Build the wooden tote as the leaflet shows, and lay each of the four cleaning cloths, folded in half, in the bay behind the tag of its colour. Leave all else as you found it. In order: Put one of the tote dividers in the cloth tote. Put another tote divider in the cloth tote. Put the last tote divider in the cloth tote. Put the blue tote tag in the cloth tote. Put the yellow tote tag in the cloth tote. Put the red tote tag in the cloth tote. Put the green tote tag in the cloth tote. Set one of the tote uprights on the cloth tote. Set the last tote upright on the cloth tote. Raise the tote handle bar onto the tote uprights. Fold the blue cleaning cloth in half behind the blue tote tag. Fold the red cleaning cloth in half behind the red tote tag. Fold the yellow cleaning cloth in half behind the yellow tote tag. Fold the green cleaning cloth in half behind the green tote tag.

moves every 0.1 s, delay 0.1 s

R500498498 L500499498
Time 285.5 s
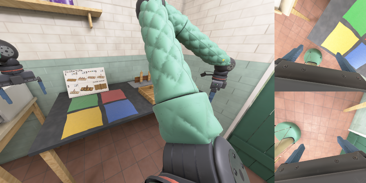C527 R624580383500600500565500576110e515466371 L364561352500600500565500576110e336521229 E450527

R500497499 L500497498
R500493499e495499502 L500493498e501498506
R501488499e495492502 L500487499e501492506
R501482498e495486503 L501482498e501486506
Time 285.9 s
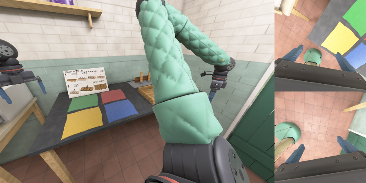C527 R624579383500600500565500576110e515465371 L363560352500600500565500576110e336521229 E450527

R501478498e494483503 L501478498e501483506
R500473498e493481502 L500474498e502480506
R500471498e492480501 L500471499e502479507
R500471499e492480501 L500471498e502478506
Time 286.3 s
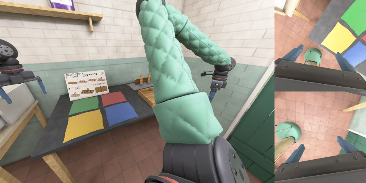C527 R624579383500600500565500576110e515467371 L363560352500600500565500576110e336522229 E450527

R500474499e494481502 L500475498e502480506
R500476499e494482502 L500477498e501481506
R500476498e494482502 L500476499e501482507
R500478498e495482503 L500477498e501482506
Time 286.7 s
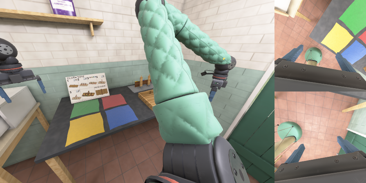C527 R624578383500600500565500576110e514466371 L364559352500600500565500576110e336522229 E450527

R500476498e495481503 L500476498e501481506
R501476498e495481503 L501476498e501481506
R501474499e494480502 L501474499e502480507
R500476499e494482502 L500476498e502481507
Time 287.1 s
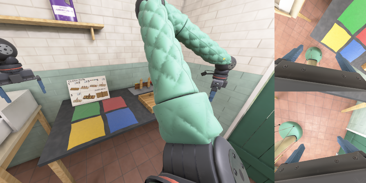C527 R624578383500600500565500576110e515465371 L364559352500600500565500576110e336521229 E450527

R500476499e493482502 L500476498e502481506
R500477498e494482503 L500477498e501481506
R500477498e494482503 L500477498e501481507
R500476498e494481502 L500476498e501481507
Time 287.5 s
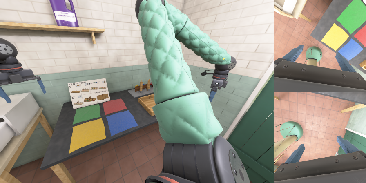C527 R624578383500600500565500576110e514466371 L364559352500600500565500576110e336522229 E450527

R501476498e494481502 L501476498e502481507
R501476498e494482502 L501476498e502481507
R500478498e494483503 L500478498e501483507
R500478498e494482503 L500479498e501483507
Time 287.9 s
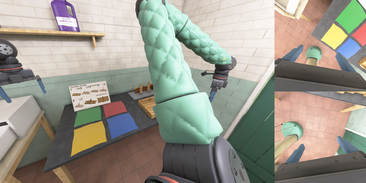C527 R624578383500600500565500576110e515465370 L364559352500600500565500576110e336521229 E450527

R500481498e495482504 L500481498e501483507
R500485498e496487504 L500486498e501487507
R500491499e495494503 L500491498e501494507
R501496498e494502502
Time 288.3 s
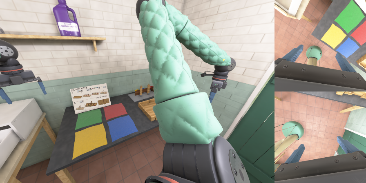C527 R624580383500600500565500576110e515466371 L364561352500600500565500576110e336522229 E450527

hold
hold
hold
R500498498
hold
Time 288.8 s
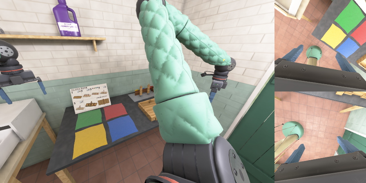C527 R624580382500600500565500576110e515465371 L364561352500600500565500576110e336521228 E450527

R501498500
R502498502
R504499504
R505499506501501499500e493511509
R506499509501501498500e491514512
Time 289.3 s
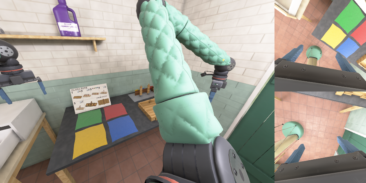C527 R625580384500600500565500576110e516466371 L364561352500600500565500576110e336521229 E450527

R507499511e492516513
R508499514500501498500e494517513
R510500517501501498500e494519515
R511500519501501498500e494521516
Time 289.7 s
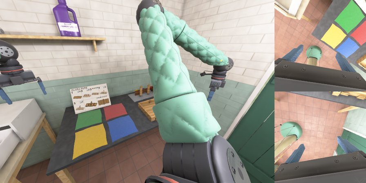C527 R628580389502600500566498575110e515471376 L364561352500600500565500576110e336521228 E450527

R513501520501501498500e496523518
R513501522501501498500e495525518
R514501525502501497500e496527519
R515503527502501497500e497530520
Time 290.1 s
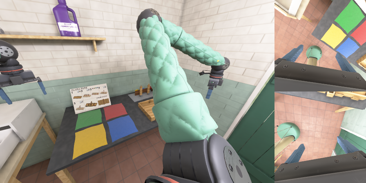C527 R632581398505600501567496574110e516478382 L364561352500600500565500576110e336521228 E450527

R516504529502501497500e498532521
R516505531502501497500e499534521
R517506532502501497500e500536521
R517506533502501497500e502538521
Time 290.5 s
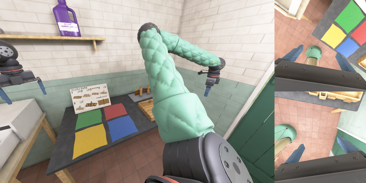C527 R639584410509600503568491573110e517490390 L364561352500600500565500576110e336521228 E450527

R518507534502501498500e504540521
R518509534502501498500e506540520
R519511535502501498500e507542519
R519512535502500498500e508543518
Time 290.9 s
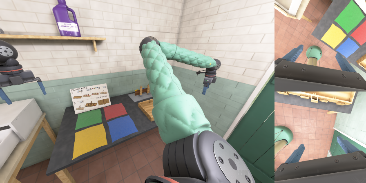C527 R647588426513599504569488572110e522508399 L364561351500600500565500576110e336521228 E450527

R519513536503500498500e510545517
R518513536503500498500e512544515
R519515535e515545514 L500498498
R519516533502499499500e517544512
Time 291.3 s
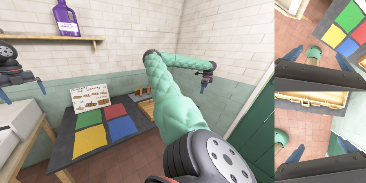C527 R654593440516599507569484571110e526520404 L364561351500600500565500576110e336521227 E450527

R519517532e520545511
R519518532502499500500e521546509
R519518530502499500500e523544507
R519518528503499500500e524543505
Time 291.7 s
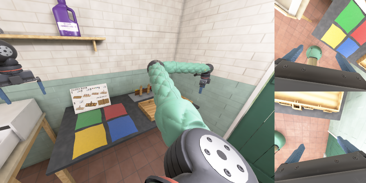C527 R661601454516598508568483572110e535537408 L363560351500600500565500576110e336521227 E450527

R519519526e526540503
R519518524502499501500e529538501
R519518522501498502500e532537499
R519518519e534536497 Le503502510
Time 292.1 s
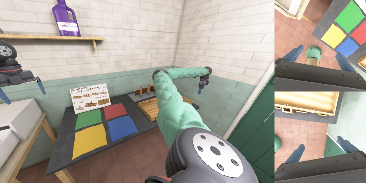C527 R669609466516598510567482572110e546552409 L363560351500600500565500576110e336521227 E450527

R518518517501499502500e534533496
R517517515501499503500e536532494
R517515513501498503500e535527492
R516514511500498503500e537523491
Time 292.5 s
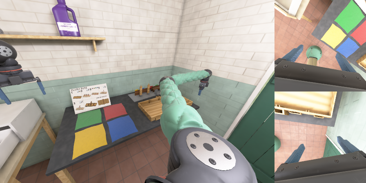C527 R676618474512599510566484573110e559565407 L363561351500600500565500576110e335521227 E450527

R515513508500499503500e535521490
R515511506500499503500e537520489
R514510504499499503500e538517488
R513508503499499504500e538512486
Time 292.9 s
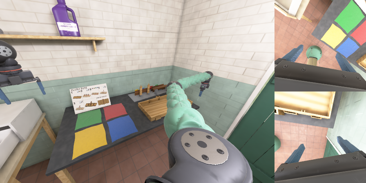C527 R682624478508599510565488575110e573573404 L363560351500600500565500576110e335521227 E450527

R511507501499499504500e536510486
R511505499499498504500e536508485
R510503497498498504500e535504484
R509501496498499504500e533500484
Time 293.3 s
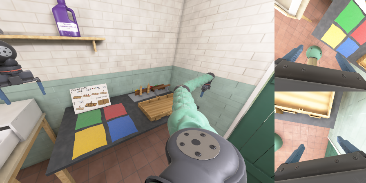C527 R687628479502600507564493576110e586578399 L363561351500600500565500576110e335521227 E450527

R507501496498500503500e531498486
R506500495498499503500e531497486
R505498494498499504500e532495484
R505497493498499504500e530493483
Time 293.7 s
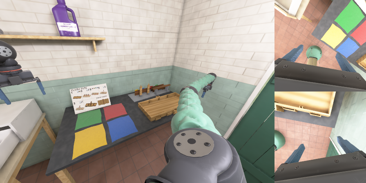C527 R691629479498600504564499577110e596578394 L363561351500600500565500576110e335521227 E450527

R504497492497499503500e529491484
R502496492497500503500e526490485
R501495491498500503500e525491487
R500495491498500503500e523490487
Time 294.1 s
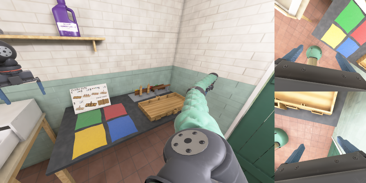C527 R692629477493600499563505578110e605576389 L363560351500600500565500576110e335521227 E450527

R499495490498499503500
R498495490498499503500
R498494491498500502500
R498494491497500502500
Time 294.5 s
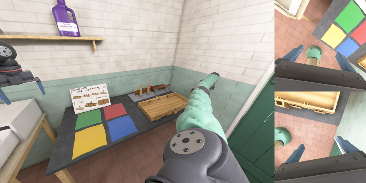C527 R693627475489599496562510578110e610574387 L362560351500600500565500576110e335521227 E450527

R497495491498500502500
R497494490498500502500
R495496492
R497494492499500501500
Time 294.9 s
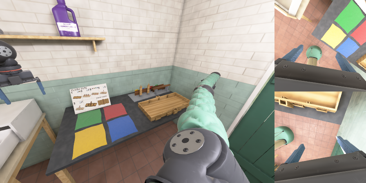C527 R692626473486599493562514578110e613571385 L363560351500600500565500576110e335521227 E450527

R495497493
R497496492499500501500
hold
hold
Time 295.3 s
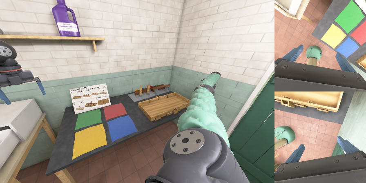C527 R692626472485598491561516577110e614570384 L362560351500600500565500576110e335521227 E450527

hold
hold
hold
hold
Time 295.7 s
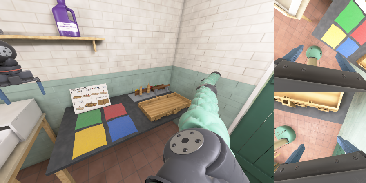C527 R692625472484598491561517577110e616569383 L362560351500600500565500576110e335521227 E450527

hold
R496497495
R495498496500499500500
R494498497
R493498497501499500500
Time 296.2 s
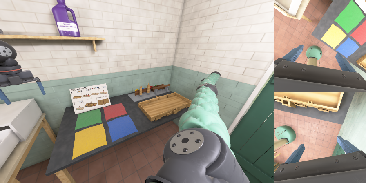C527 R692625473485598491561517577110e617568382 L363560351500600500565500576110e335521227 E450527

R491498498501498500500e488513506
R488500500e489512505
R489501501500498499500e497504500
R490499501501498500500e501497498
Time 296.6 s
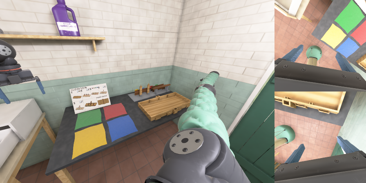C527 R690624475485598491559516579110e614570384 L362559351500600500565500576110e335521228 E450527

R488501502501497500500
R487501503501497500500
R485500504501497500500
R484500505501496499500
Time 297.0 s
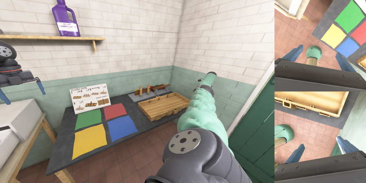C527 R686627478486599491556515582110e612572385 L363560351500600500565500576110e335521227 E450527

R482501506501496499500
R481501507501496500500
R480501508501496500500e500496500
R480500508501495500500e499497500
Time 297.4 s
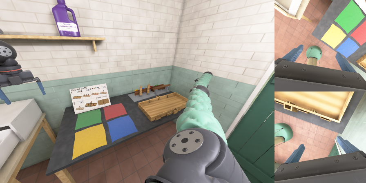C527 R680628482487599491552514584110e609573387 L362561351500600500565500576110e335521227 E450527

R478502507501495500500e494500502
R476501509502494500500e494499504
R474501509501494500500
R471504510501494500500
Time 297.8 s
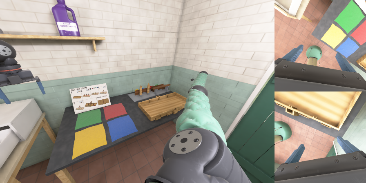C527 R673629488488599492545513588110e606575389 L363560351500600500565500576110e335521227 E450527

R470501510502494501500
R468502511502493500500
R468501511501493500500e490493506
R467501511501493500500e493490506
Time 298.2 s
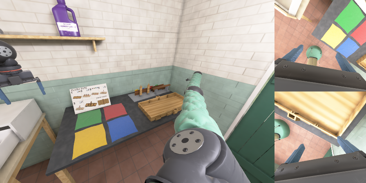C527 R662631495489599492537512592110e601577392 L363561351500600500565500576110e335521227 E450527

R467500509501493501500e491491505
R465500509502493501500e486497509
R463500509501492501500e484495507
R461501510501492500500e483495508
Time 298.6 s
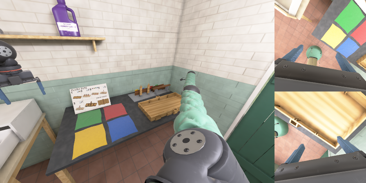C527 R649632503490599492527511596110e597576394 L363561351500600500565500576110e335521227 E450527

R460501509501492500500e482497509
R459499509502492501500e480499510
R459498508502492501500e480499510
R459498507501492501500e478497508
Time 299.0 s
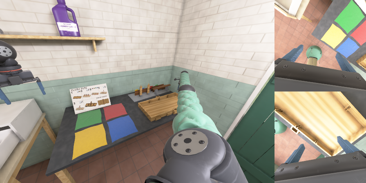C527 R634633510491599491516510598110e591576397 L363561351500600500565500576110e335521227 E450527

R458499506501492501500e478496508
R457498505501492501500e478496509
R458497505501492500500e477496507
R459497504501492500500e477496507
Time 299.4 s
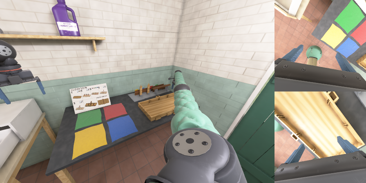C527 R617633517491599491504509599110e584576400 L363560351500600500565500576110e335521227 E450527

R458496503502492501500e478497509
R459495502502492501500e478494509
R458496502501492501500e475493507
R460496501501492500500e475493508
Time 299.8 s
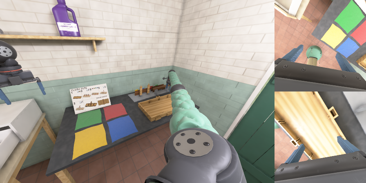C527 R601634522492599492492508599110e578577401 L363561351500600500565500576110e335521226 E450527

R462494500501493500500e475493507
R462492499501493500500e474490508
R464494498501493500500e472491509
R464492498501493501500e470490508
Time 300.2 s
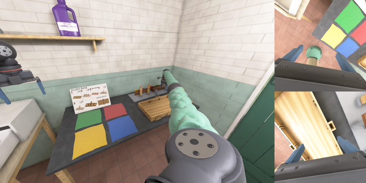C527 R586632526494599491482507598110e573575403 L363561351500600500565500576110e336521227 E450527

R465492498501493501500e469489507
R466491498501494500500e469489507
R468491497501494500500e469490506
R471490496502494500500e469490507
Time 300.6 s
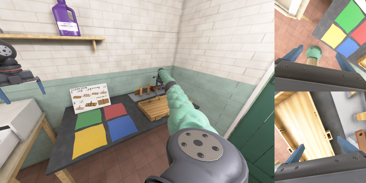C527 R571629529494599492472507596110e568571405 L363560351500600500565500576110e336521227 E450527

R472491496501494500500e467490507 Le501501510
R472492495501494500500e465490508
R475491495501495499500e466492508
R475488496501496500500e465489505
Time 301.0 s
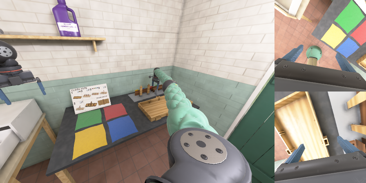C527 R560627530496600492464506593110e564569406 L363561351500600500565500576110e336521227 E450527

R477489495501496499500e465489506
R480488495501496500500
R480488494501496500500
R481490494501496500500
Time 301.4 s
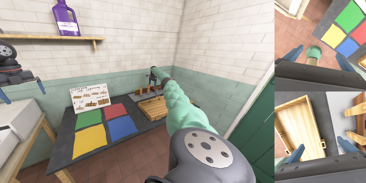C527 R551623532497600493458505591110e560565407 L364560351500600500565500576110e336521226 E450527

R483491494501496499500e467493504
R483490494501496499500e466490504
R487487494501497499500
R487487494501498500500
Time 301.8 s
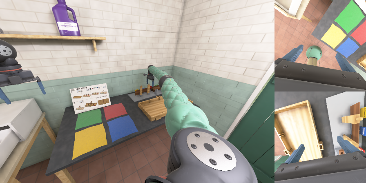C527 R543621532499600494453505588110e557561408 L364560351500600500565500576110e336521226 E450527

R488491493501498500500
R489491493501498499500e472498503
R491491493501498499500e470497503
R492490493501498500500e467498503 Le503504511
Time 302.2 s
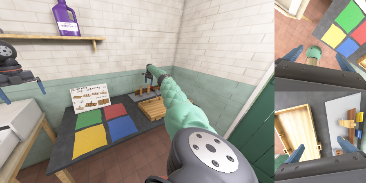C527 R539617533499600495451504587110e555559408 L364561351500600500565500576110e336521227 E450527

R492491493501498500500e466501503
R493491493e466501503
R494492493501499500500e469503504
R497493493501499500500
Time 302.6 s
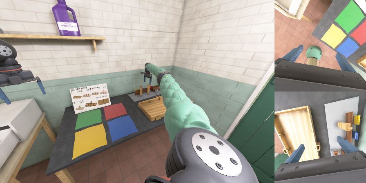C527 R535614534500600496448504586110e553555408 L364560351500600500565500576110e336521226 E450527

R498495492
R499495492
R499496493
R499496493500499499500
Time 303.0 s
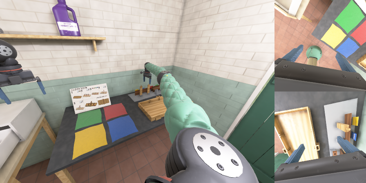C527 R534613534500600497448503585110e554554408 L364560351500600500565500576110e336521227 E450527

hold
hold
hold
hold
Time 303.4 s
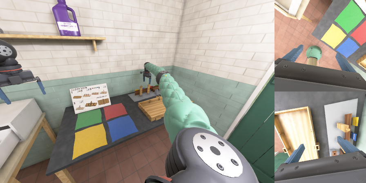C527 R534613534501600496447504585110e552554408 L364560351500600500565500576110e336521226 E450527

hold
R499498492
R494500491
R488503489
R483505488499499500500
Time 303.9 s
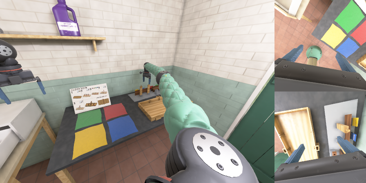C527 R532614533501600496447504585110e552554408 L364560351500600500565500576110e336521226 E450527

R478507488498498500500
R470508487498498500500
R464510484498498500500
R461511481498497499500
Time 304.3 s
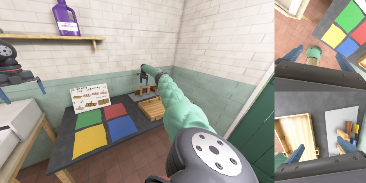C527 R521618531501600494445506583110e550555409 L364560351500600500565500576110e336521226 E450527

R459511478498497499500
R455510475498497500500
R452509472498496500500
R449508468498496500500
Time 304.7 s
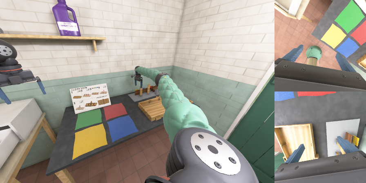C527 R504623523503600491441509581110e550557409 L364560351500600500565500576110e336521226 E450527

R447506464499496500500
R449504461500496500500
R450501456500495500500
R452498453500495500500e491511500
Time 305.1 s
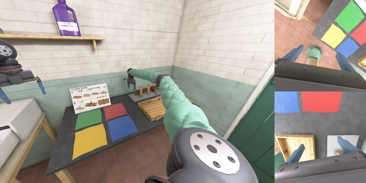C527 R482627509504599491437510577110e552559408 L364560351500600500565500576110e336521227 E450527

R455496451500495501500
R457495447500496501500
R462492447501496501500
R465490447502496501500
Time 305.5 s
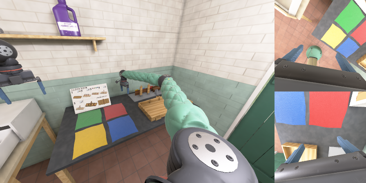C527 R462626486504600492431509572110e557561408 L364561351500600500565500576110e337521227 E450527

R469489447502496501500
R474489448502496502500e496508501
R477488450502496502500
R482489454502497502500
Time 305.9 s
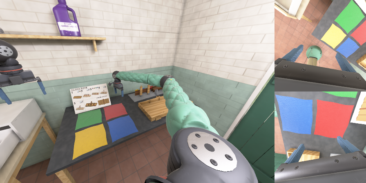C527 R451623468503600496427505569110e561562408 L364561351500600500565500576110e337521227 E450527

R485490458501498502500
R489490464501498501500
R491491469501498501500
R494492474501498501500
